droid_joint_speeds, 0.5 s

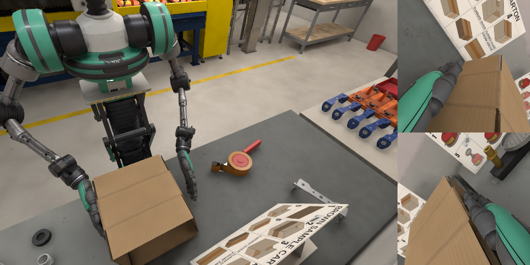R joints -2 43 -26 107 28 -17 112, 486 -135 136, 41 89 -19, 79 -46 -40, 30, tips 57 103 74, 26 143 96, 4 153 102, -17 144 97, -40 122 85. L joints -6 21 -21 101 37 -18 87, 481 60 107, 42 -90 -9, -79 -41 45, 29, tips 56 -104 74, 27 -144 97, 5 -153 102, -18 -145 97, -41 -125 82. Torso joints 408. Base. Camera 877 -98 796, -60 38 -70, 48 87 7

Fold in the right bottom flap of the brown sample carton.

[-0.08, -0.12, -0.01, -0.18, -0.11, 0.34, -0.10, 0.70, 0.000, 0.000, 0.000, 0.000, 0.000, 0.000, 0.000, 0.000, 0.000, 0.000, 0.000, 0.000, 0.000, 0.000, 0.000, -0.09, -0.11, 0.04, 0.03, -0.22, 0.09, -0.10, 0.69, 0.000, 0.000, 0.000, 0.000, 0.000, 0.000, 0.000, 0.000, 0.000, 0.000, 0.000, 0.000, 0.000, 0.001, 0.002, 0.000, 0.000, 0.000, 0.000]
